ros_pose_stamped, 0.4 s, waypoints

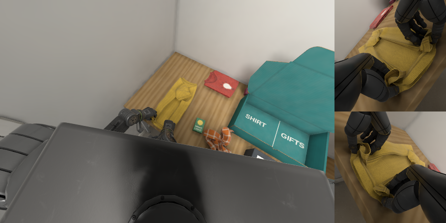R 292 47 814, 7 0 -100, 100 -1 7, 8, tips 13 30 103, 17 50 105, 3 52 105, -11 48 102, -23 49 92. L 339 147 814, 6 -5 -100, -75 65 -8, 9, tips 13 -29 104, 17 -50 105, 3 -52 104, -11 -47 102, -23 -48 92. Base. Camera 108 11 1478, 40 7 -91, 18 -98 0
right_pose: {position: {x: 0.2921, y: 0.0467, z: 0.8137}, orientation: {x: 0.709, y: 0.705, z: 0.026, w: 0.025}}
right_gripper: {position: 0.0085}
right_thumb: {thumb_x: 0.0132, thumb_y: 0.0299, thumb_z: 0.1033}
right_index: {index_x: 0.0175, index_y: 0.0502, index_z: 0.1047}
right_middle: {middle_x: 0.0034, middle_y: 0.0518, middle_z: 0.1046}
right_ring: {ring_x: -0.0109, ring_y: 0.0482, ring_z: 0.1023}
right_little: {little_x: -0.0232, little_y: 0.0490, little_z: 0.0921}
left_pose: {position: {x: 0.3388, y: 0.1468, z: 0.8143}, orientation: {x: -0.414, y: 0.909, z: -0.036, w: 0.017}}
left_gripper: {position: 0.0090}
left_thumb: {thumb_x: 0.0131, thumb_y: -0.0291, thumb_z: 0.1036}
left_index: {index_x: 0.0171, index_y: -0.0497, index_z: 0.1047}
left_middle: {middle_x: 0.0029, middle_y: -0.0518, middle_z: 0.1045}
left_ring: {ring_x: -0.0107, ring_y: -0.0471, ring_z: 0.1024}
left_little: {little_x: -0.0232, little_y: -0.0485, little_z: 0.0918}
base: {forward: 0.0000, left: 0.0000, turn_left: 0.000}

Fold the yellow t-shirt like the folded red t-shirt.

right_pose: {position: {x: 0.2955, y: 0.0468, z: 0.8116}, orientation: {x: 0.709, y: 0.705, z: 0.024, w: 0.024}}
right_gripper: {position: 0.0000}
right_thumb: {thumb_x: 0.0153, thumb_y: 0.0475, thumb_z: 0.0972}
right_index: {index_x: 0.0171, index_y: 0.0417, index_z: 0.1016}
right_middle: {middle_x: 0.0034, middle_y: 0.0472, middle_z: 0.1031}
right_ring: {ring_x: -0.0109, ring_y: 0.0462, ring_z: 0.1023}
right_little: {little_x: -0.0232, little_y: 0.0484, little_z: 0.0921}
left_pose: {position: {x: 0.3415, y: 0.1456, z: 0.8120}, orientation: {x: -0.414, y: 0.909, z: -0.034, w: 0.015}}
left_gripper: {position: 0.0000}
left_thumb: {thumb_x: 0.0146, thumb_y: -0.0478, thumb_z: 0.0970}
left_index: {index_x: 0.0171, index_y: -0.0411, index_z: 0.1017}
left_middle: {middle_x: 0.0035, middle_y: -0.0455, middle_z: 0.1033}
left_ring: {ring_x: -0.0107, ring_y: -0.0450, ring_z: 0.1024}
left_little: {little_x: -0.0232, little_y: -0.0474, little_z: 0.0918}
